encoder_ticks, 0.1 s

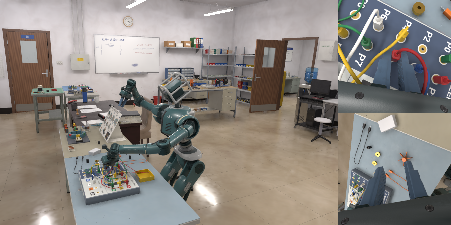R joints 114 69 -63 113 -80 113 106, 386 -328 401, 44 0 -90, -78 -50 -38, 30. L joints 78 33 -83 64 -70 61 127, 617 125 84, 16 -59 -79, -96 -26 0, 12. Torso joints 353. Base. Camera 925 1719 846, -42 -88 -23, -90 43 2
3340,2830,1336,3330,1133,3338,3249,30,2933,2424,1108,2775,1246,2738,3492,12,353,0,0,2048

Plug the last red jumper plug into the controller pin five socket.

3340,2830,1336,3330,1133,3338,3249,30,2934,2421,1108,2769,1246,2739,3491,0,353,0,0,2048
